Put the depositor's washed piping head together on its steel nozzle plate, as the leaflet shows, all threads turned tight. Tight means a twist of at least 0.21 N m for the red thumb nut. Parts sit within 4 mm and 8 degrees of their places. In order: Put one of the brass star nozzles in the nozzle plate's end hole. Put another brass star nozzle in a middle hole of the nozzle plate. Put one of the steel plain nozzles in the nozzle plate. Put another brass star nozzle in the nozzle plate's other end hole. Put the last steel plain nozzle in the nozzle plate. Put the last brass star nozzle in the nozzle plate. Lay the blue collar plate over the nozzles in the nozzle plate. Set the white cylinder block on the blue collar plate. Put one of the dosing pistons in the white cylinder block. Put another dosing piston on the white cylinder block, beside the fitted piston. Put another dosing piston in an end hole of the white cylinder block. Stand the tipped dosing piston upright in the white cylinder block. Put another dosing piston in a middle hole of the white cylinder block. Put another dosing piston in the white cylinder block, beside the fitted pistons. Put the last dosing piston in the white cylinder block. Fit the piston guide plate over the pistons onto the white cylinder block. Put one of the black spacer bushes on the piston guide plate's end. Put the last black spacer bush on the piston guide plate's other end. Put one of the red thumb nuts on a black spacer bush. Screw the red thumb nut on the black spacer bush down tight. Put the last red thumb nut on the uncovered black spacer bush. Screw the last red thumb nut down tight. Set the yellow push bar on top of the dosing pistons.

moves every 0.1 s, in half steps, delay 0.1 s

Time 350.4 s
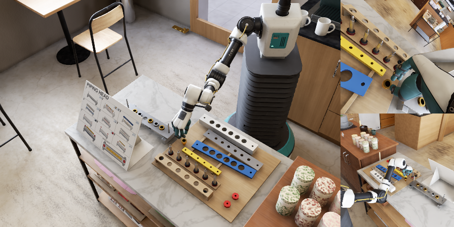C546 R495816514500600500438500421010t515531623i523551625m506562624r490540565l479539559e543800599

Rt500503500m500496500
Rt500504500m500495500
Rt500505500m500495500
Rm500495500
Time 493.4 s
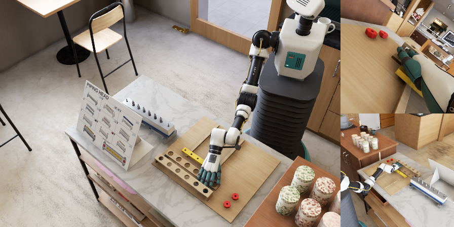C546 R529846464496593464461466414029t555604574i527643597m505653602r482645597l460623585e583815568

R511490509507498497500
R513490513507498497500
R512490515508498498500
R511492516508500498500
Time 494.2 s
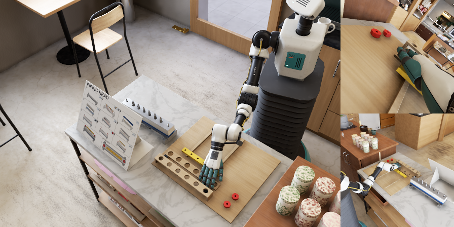C546 R532844469500596473461476411030t555604574i527643597m504655601r482645597l460623585e584816569

R513490513507500497500m500498502
R511490512507500497500
Rm500498502
R504494505
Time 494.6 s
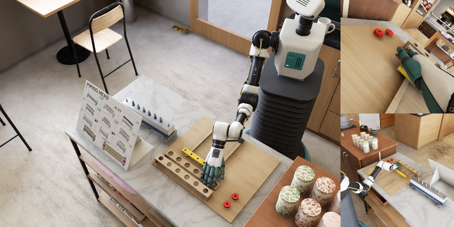C546 R534843472502598478461480410029t555604574i527643597m504654601r482645597l460623585e585817569

R506484506
R509472508
R513466513
R517468515m500501499
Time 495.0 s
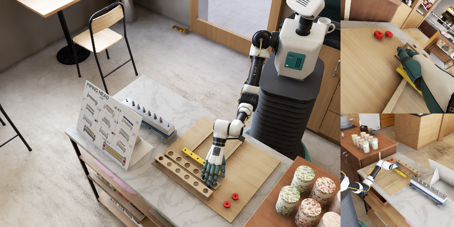C546 R535839473502598478461481410029t555604574i527643597m504652603r482645597l460623585e585817569

R511478512
hold
R502496501
hold
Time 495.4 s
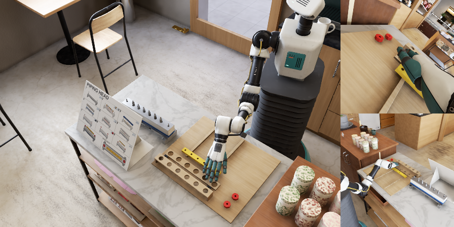C546 R537836475502598478461481410029t555604574i527643597m504653602r482645597l460623585e587818570

R503492499
R504466500503500499500
R504436500504500500500
R503408499504500500500
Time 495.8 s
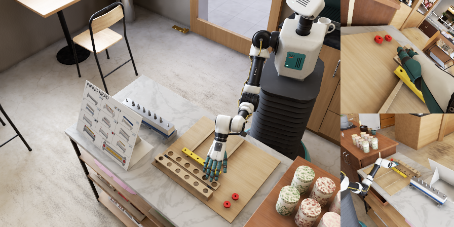C546 R537832475502598479461482410029t555604574i527643597m504653602r482645597l460623585e586817569

R502396501506500501500
R500386500506500501500
R502386501507500500500
R503386499507500500500
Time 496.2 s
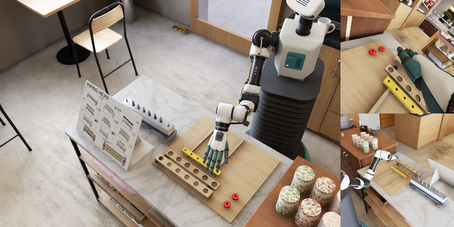C546 R537811474502599483461485409029t555604574i527643597m504653602r482645597l460623585e584810561

R503390499507500500500
R503386499506500501500
R502386501506500501500
R504386500507498500500
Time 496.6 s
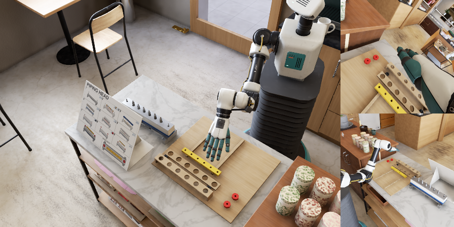C546 R537788474501599488461489409029t555604574i527643597m504653602r482645597l460623585e580797551

R504388500507498500500
R503386499506500501500
R502390501506500501500
R503388502506500501500
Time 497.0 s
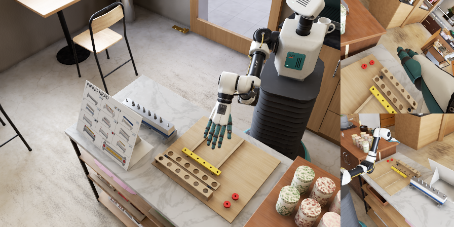C546 R537766474501600493461494408029t555604574i527643597m504653602r482645597l460623585e577779543

R503386502506500501500
R504388500506500501500
R504392500506500501500
R504410500504500500500
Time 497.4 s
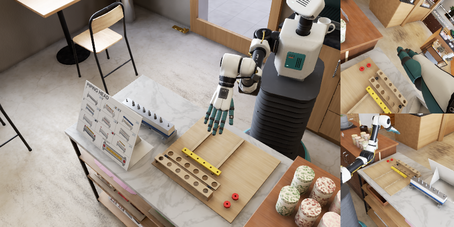C546 R537743475501600498462499408029t555604574i527643597m504653602r482645597l460623585e575758539

R503432502
R502462501502500501500
R502484501
hold
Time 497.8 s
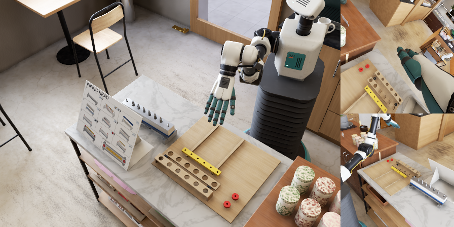C546 R537731475501600501462501408029t555604574i527643597m504653602r482645597l460623585e575742539

hold
R488514497499510502500
R470532495500522500500
R455548496500530500500
